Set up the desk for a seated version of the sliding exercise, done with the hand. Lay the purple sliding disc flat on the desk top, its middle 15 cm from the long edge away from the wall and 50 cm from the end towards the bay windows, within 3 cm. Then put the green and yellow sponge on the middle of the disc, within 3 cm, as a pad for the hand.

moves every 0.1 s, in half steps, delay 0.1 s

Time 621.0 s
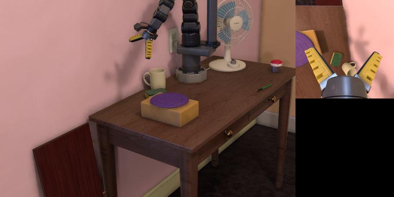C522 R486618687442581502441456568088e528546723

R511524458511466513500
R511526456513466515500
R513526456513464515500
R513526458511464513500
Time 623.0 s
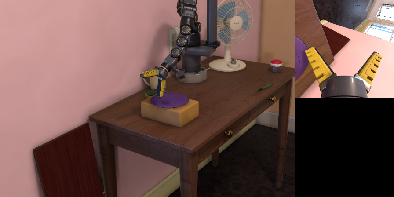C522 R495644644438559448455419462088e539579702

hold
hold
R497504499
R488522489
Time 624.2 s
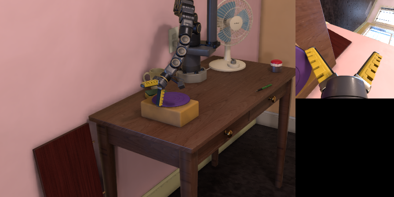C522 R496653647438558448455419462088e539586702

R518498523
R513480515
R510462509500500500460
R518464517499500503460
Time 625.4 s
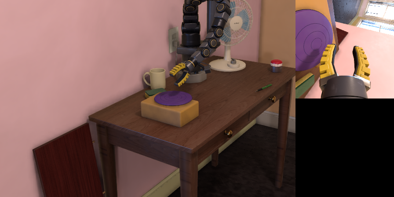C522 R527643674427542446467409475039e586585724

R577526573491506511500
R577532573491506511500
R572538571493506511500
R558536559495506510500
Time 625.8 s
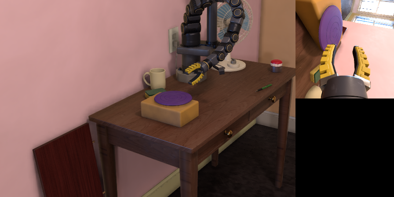C522 R544650691422531446475405483039e603594735

R541526541496504508500
R522516520
R506504506
hold
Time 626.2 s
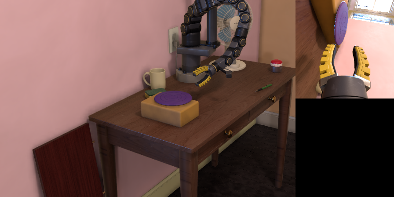C522 R548653695420528447477404484039e609597738

hold
R487526494496500506500
R472550486492500513500
R454560477489500518500
R441554469486500520500
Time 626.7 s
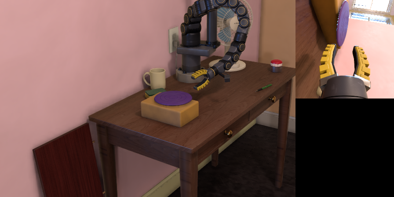C522 R544659693419521446483402488039e604609732

R445534468490500514500
R453514474
R467502477499498503500
R478500486
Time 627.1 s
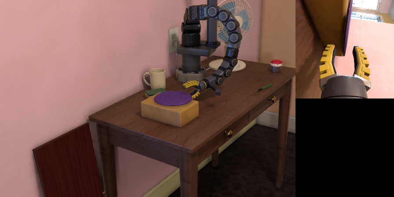C522 R533666687417511445491401494039e592616723

R489500493
hold
hold
R500500500500500500461
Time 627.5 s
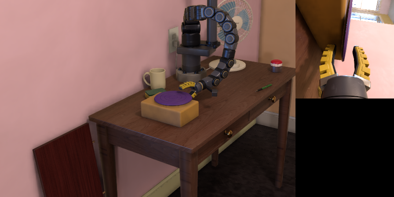C522 R531666685417510445491401494039e590616722

hold
hold
hold
R500498500
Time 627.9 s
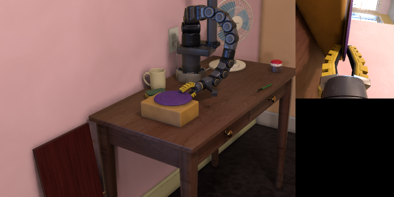C522 R531666685417510445492401494005e590616722

R500488500
R501474502
R503456501
R505440503
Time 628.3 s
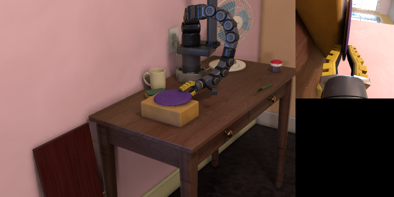C522 R531662685417511445491401494004e593612724

R508434506
R511434507
R508460506
R503484503
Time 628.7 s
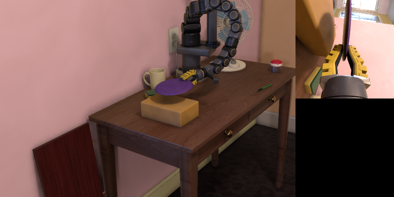C522 R533649686417511445491401494004e598603730

hold
hold
R526508489494506506500
R555514482489514512500
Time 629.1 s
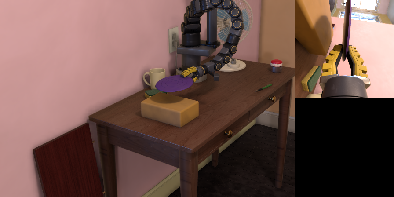C522 R534648686417510445492400494004e599603728

R580514499487522517500
R594512521487526519500
R601512542492530513500
R596510554497530505500
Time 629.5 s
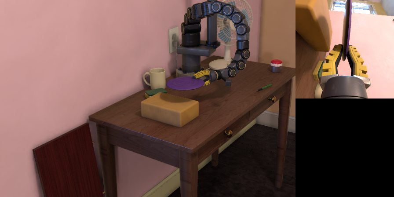C522 R554652689408495462504400504004e608609724

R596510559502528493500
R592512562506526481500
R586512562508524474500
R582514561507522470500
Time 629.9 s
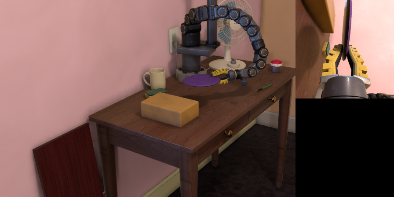C522 R572654701402503479496400501004e619606729

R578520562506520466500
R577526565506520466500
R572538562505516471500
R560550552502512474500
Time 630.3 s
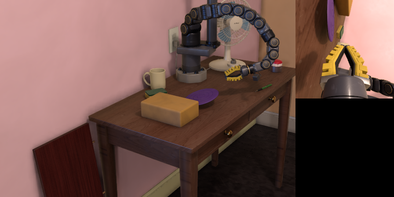C522 R589658714404527494473404499000e626601735

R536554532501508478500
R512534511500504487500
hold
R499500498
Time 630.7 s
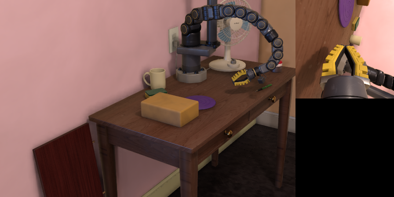C522 R595667720408538499462408500000e627604735

R500500500
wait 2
R493500498495502497500
R485498494487504494500
R475498489478506491500
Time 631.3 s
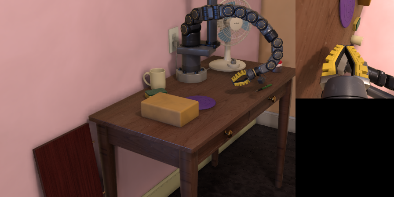C522 R594667720409540499459409504000e627602735

R468500486471508489500
R461498486468510486500
R461498486467510484500
R461498486468512486500
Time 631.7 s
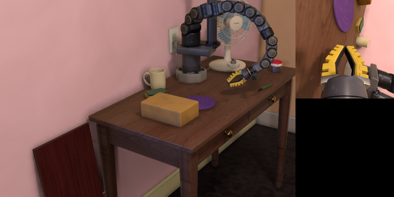C522 R586667716413549494452417527000e623597735

R459498484466512486500
R457498485466510486500
R459500484466510486500
R459500484466510486500
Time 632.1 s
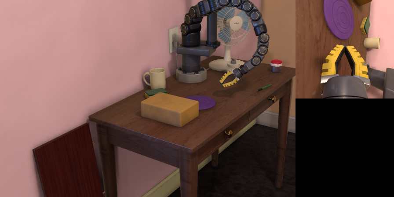C522 R578667714417555489447430548000e618593736

R458500482467510484500
R457502485468510486500
R457504485466510486500
R457506485466510486500
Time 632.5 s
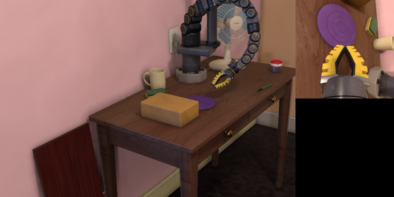C522 R569667710422560481445450567000e614592738

R457508485466510486500
R459512486466510486500
R459516486466510486500
R466524488468510486500e486534509
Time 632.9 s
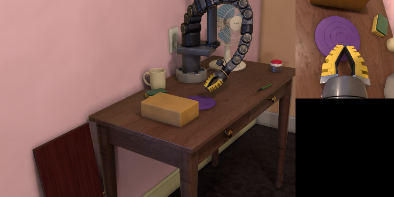C522 R559669706427561470448478583000e610597742

R473532490468510487500e488540508
R484528495475508489500e491536511
R493522498482506491500e496526512
R498512501490504495500
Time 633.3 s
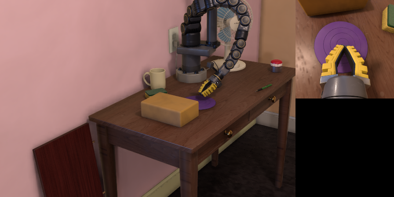C522 R555675705430561463452499588000e608604744

hold
hold
R500502500
R500504500
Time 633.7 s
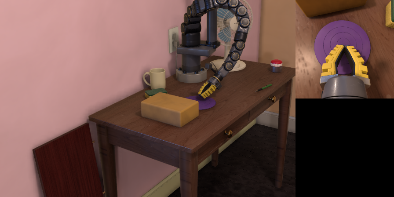C522 R555676705430561462453500588000e608604744

R500508500
R500510500
R500510500e499506492
R500510500e501506489
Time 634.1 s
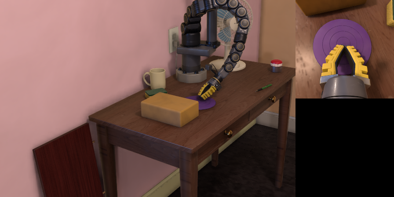C522 R555678705430561462453500588000e608606743

R502510499e499506492
R502510499e498506494
R502510499e498506494
R500500500
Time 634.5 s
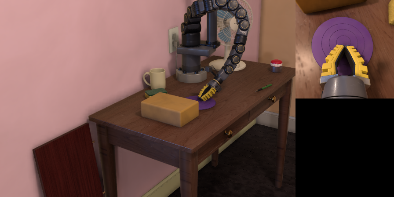C522 R555679705429560463453500588000e608607742

hold
hold
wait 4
R502502499
R502504499
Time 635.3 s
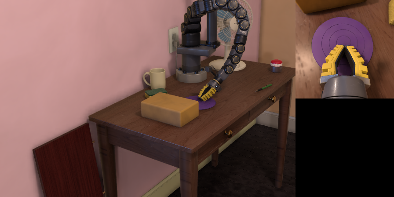C522 R555679705430561462453500588000e608606742

R507506502
R515504508
R528504514
R537504517
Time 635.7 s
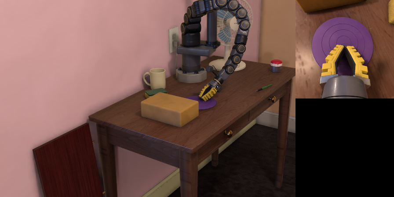C522 R557679706430560462453500588000e610606743

R542504520
R543502521
R544502523
R545502521
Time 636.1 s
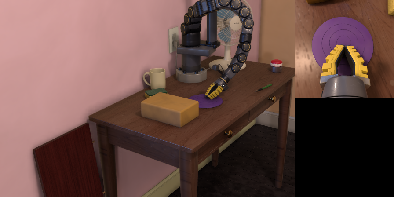C522 R566679710430560462453500588000e615605747

R543504521
R541502522
R541502522
R543502521
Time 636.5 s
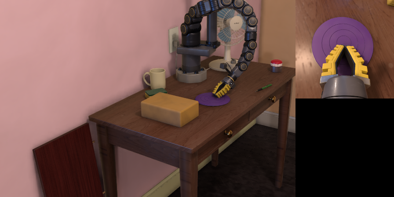C522 R576679715430561462453500588000e620604751

R543502521
R543504521
R536504520
R526502514
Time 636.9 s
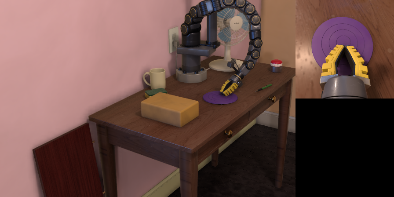C522 R584679719430560462453500588000e624603755

R516502509
hold
hold
R500480500
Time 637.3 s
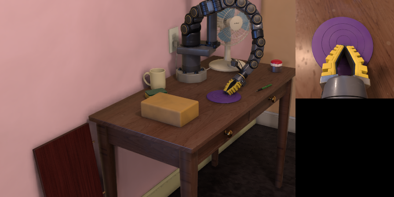C522 R587679721430560462453500588000e625603756

R494462500500500500540
R468464494502504499540
R436476486506508498540
R410480484507512496540
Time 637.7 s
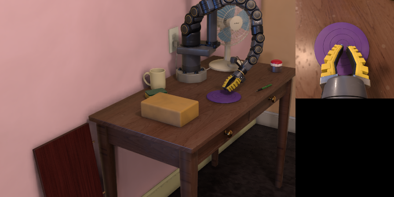C522 R582673720430561464455499589030e623597755

R396478486509514495540
R389476491508516493540
R387474496509516495500
R387474502511516494500
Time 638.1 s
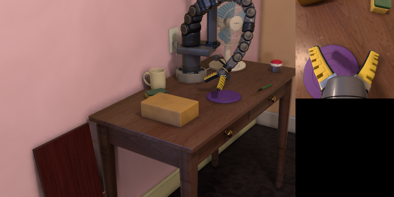C522 R560668717429566476464496593087e611591744

R388474506510516492500
R388476512509516495500
R388480519509516495500
R390484524509514495500
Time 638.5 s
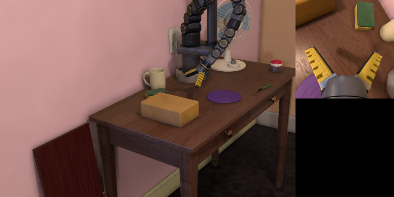C522 R533663720431572491477489597088e594586732

R393488527507514496500
R409506524507512496500
R427518520505510496500
R460516511
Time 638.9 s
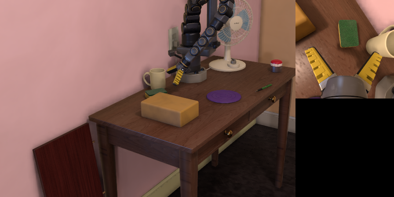C522 R515663724433574500484485598088e578588725

R487506504
R500500500
hold
hold
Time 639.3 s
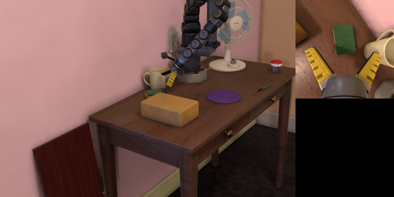C522 R512664725433574502485485598088e578590724

hold
R485512501501496502500
R469526502501494502500
R463540502501494502500
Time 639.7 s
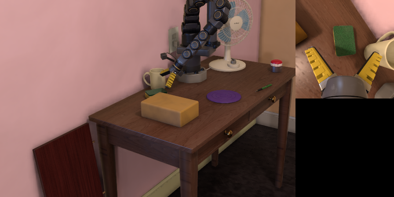C522 R509667725433574500483485597088e577594725

R463550502501494502500
R473548501500496500500
R482538502
R487524500
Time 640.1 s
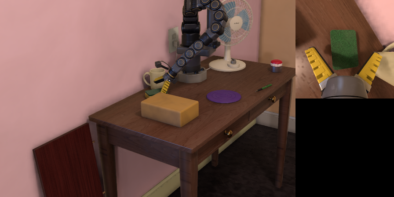C522 R503676726432573499481484597088e573607725

R492516501
hold
R500502500
hold
